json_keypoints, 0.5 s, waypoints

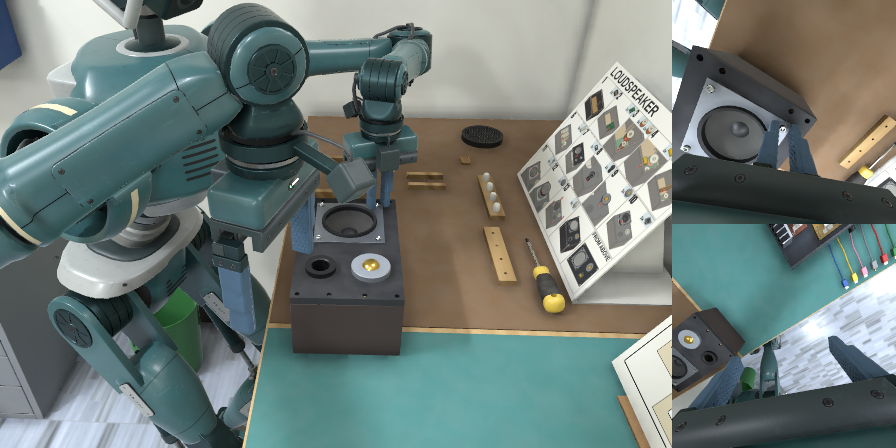R 381 -313 309, 0 0 -100, 0 -100 0, 110. L 343 120 131, 1 0 -100, 78 63 1, 13. Base. Camera 591 -676 656, -31 76 -57, 93 38 0
{"right": {"points": [381.7, -313.3, 429.0, 381.5, -247.8, 309.2, 381.5, -377.8, 308.7]}, "left": {"points": [342.0, 119.7, 250.9, 356.2, 130.1, 131.1, 330.2, 109.0, 130.8]}, "base": [0.0, 0.0, 0.000]}

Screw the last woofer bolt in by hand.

{"right": {"points": [381.6, -312.4, 429.1, 381.6, -247.4, 309.1, 381.6, -377.4, 309.1]}, "left": {"points": [341.1, 120.0, 250.4, 339.0, 135.9, 130.3, 346.0, 103.1, 130.6]}, "base": [0.0, 0.1, 0.000]}
